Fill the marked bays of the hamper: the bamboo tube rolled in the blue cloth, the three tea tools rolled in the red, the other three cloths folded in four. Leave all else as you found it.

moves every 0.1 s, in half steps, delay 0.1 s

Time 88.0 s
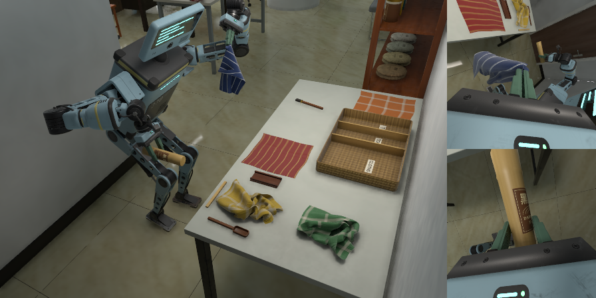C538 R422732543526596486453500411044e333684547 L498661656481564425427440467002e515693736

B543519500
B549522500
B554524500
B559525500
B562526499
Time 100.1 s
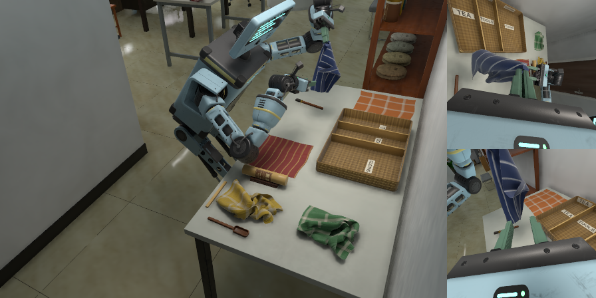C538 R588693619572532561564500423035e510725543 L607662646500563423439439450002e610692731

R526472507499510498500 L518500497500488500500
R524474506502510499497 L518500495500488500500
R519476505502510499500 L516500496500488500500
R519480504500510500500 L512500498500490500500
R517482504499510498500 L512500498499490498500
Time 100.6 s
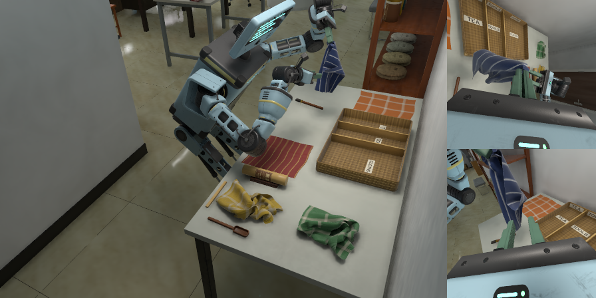C538 R594686620578531555558500418028e517720546 L611662645509564423445439443002e610691731

R515484505501508497500 L509500496500490500500
R510492503 L506500498500492500500
R504496499500502500497
hold
R498500501
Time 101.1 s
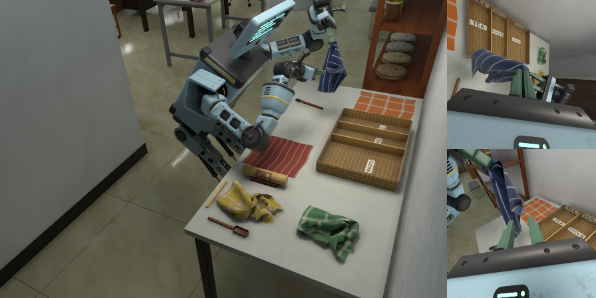C538 R597684621581531551553500415025e520718547 L613662645514564424448439440002e609690731

hold
hold
hold
hold
hold
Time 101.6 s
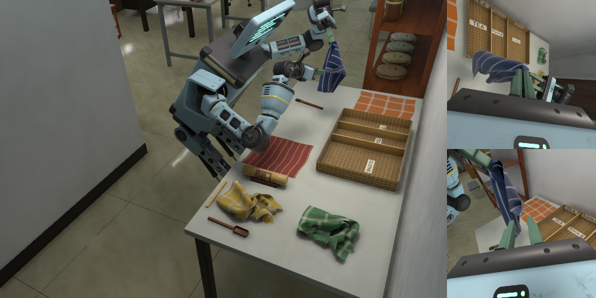C538 R597684621581531551553500415025e520718547 L613662645514563424448439440002e609690731

hold
hold
hold
hold
hold
hold
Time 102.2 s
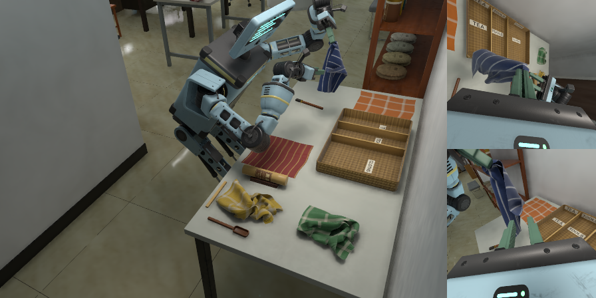C538 R597684621581531551553500415025e520718547 L613662645514563424448439440002e609690731

hold
hold
hold
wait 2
R516506507
R529514514
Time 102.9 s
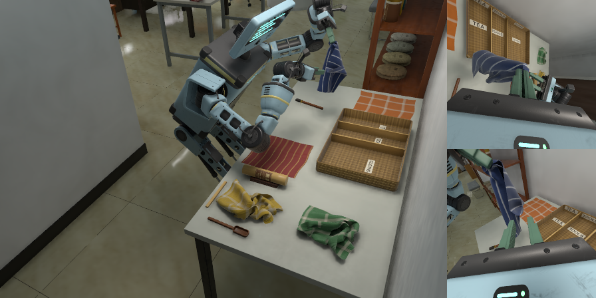C538 R598684621581530551553500415025e520718547 L613662645514564424448439440002e609690731

R537518518
R535514519
R530512516 L500500500
R525510514
R520510514
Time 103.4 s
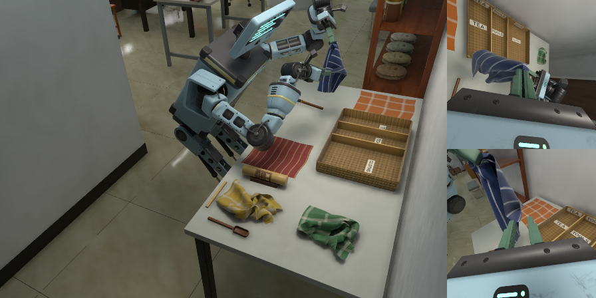C538 R606688626580531551554500416025e525720552 L613662645514564424448439440002e609690731

R520508514
R520508514e510496509
R520508512
R514504508
hold
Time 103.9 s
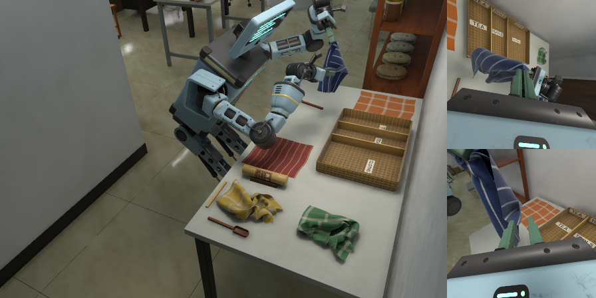C538 R611690629580531551554500416025e528720555 L613662645514563424448439440002e609690731

hold
hold
hold
hold
hold
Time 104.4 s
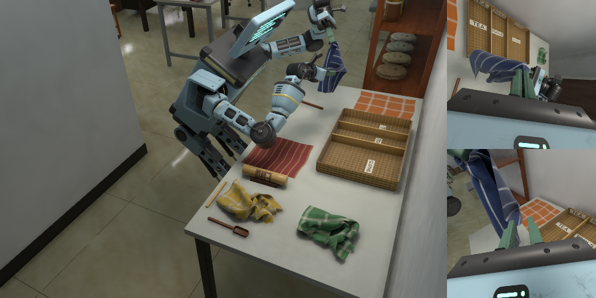C538 R611690629580531551554500416025e528720555 L613662645514563424448439440002e609690731

hold
hold
hold
hold
hold
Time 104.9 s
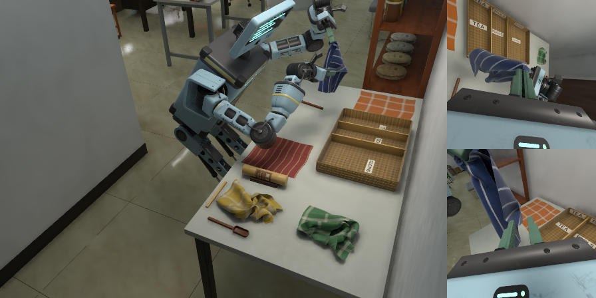C538 R611690629580531551554500416025e528720555 L613662645514563424448439440002e609690731

hold
hold
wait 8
R492496495
R483490489
R478488487
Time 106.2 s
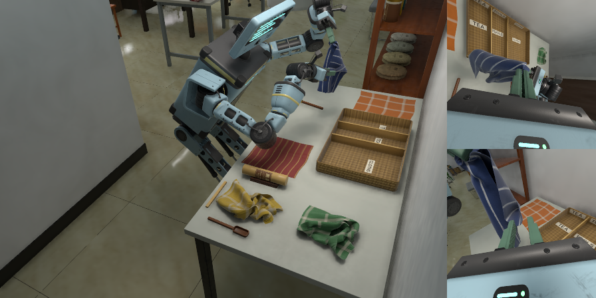C538 R610689628580531551553500415025e527720554 L613662645514563424448439440002e609690731

R480488488
R487488490
R494486496
R503494503
R513502510
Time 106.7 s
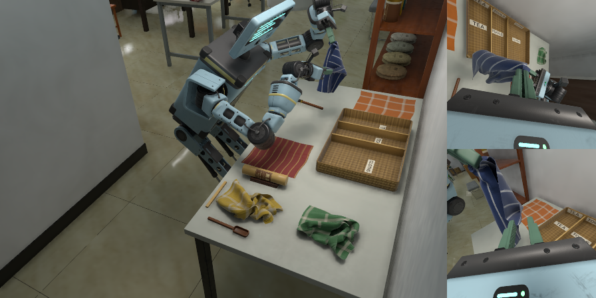C538 R607686626581530551553500415025e526718552 L613662645514564424448439440002e609690731

R518506512
R519506510
R517508511
R514508509
R509504507
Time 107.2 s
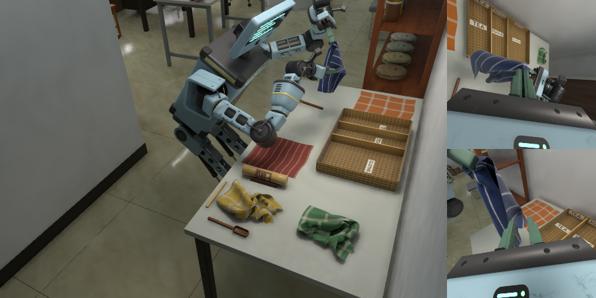C538 R611687629580531551554500416025e529719556 L613662645514564424448439440002e609690731

hold
R500500500
hold
hold
hold
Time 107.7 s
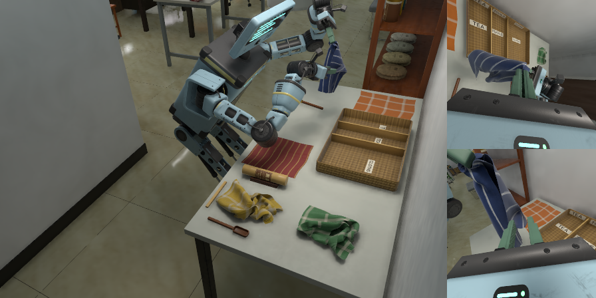C538 R612688630580531551554500416025e529719556 L613662645514563424448439440002e609690731

hold
hold
hold
hold
hold
hold
